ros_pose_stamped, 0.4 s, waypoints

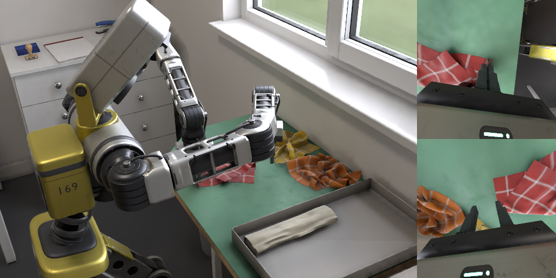R 515 3 61, 0 0 -100, -83 55 0, 40. L 316 62 23, 1 0 -100, -94 35 0, 3. Base. Camera -151 -1078 875, 35 79 -50, 90 -44 -5
right_pose: {position: {x: 0.5149, y: 0.0031, z: 0.0610}, orientation: {x: 0.474, y: -0.881, z: 0.001, w: 0.001}}
right_gripper: {position: 0.0402}
left_pose: {position: {x: 0.3161, y: 0.0619, z: 0.0233}, orientation: {x: -0.571, y: 0.821, z: -0.001, w: 0.003}}
left_gripper: {position: 0.0028}
base: {forward: 0.0000, left: 0.0000, turn_left: 0.000}

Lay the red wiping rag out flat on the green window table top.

right_pose: {position: {x: 0.4682, y: 0.0029, z: 0.0416}, orientation: {x: 0.474, y: -0.881, z: 0.001, w: 0.001}}
left_pose: {position: {x: 0.3158, y: 0.0617, z: 0.0233}, orientation: {x: -0.571, y: 0.821, z: 0.000, w: 0.003}}
left_gripper: {position: 0.0054}
